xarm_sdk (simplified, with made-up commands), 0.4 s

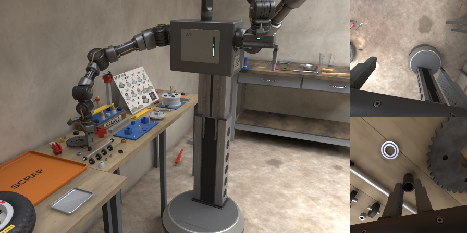R 486 -493 44, 0 0 -100, -54 -84 0, 20. L 449 374 541, 0 0 -100, 0 -100 0, 110. Base. Camera 1662 647 785, -83 -43 -35, -46 89 0
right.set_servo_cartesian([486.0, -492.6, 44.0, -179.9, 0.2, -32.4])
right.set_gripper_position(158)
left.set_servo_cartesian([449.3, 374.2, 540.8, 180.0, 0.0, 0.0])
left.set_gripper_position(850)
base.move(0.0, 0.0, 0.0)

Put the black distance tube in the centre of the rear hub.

right.set_servo_cartesian([486.3, -492.4, 82.5, -179.9, 0.1, -32.4])
right.set_gripper_position(0)
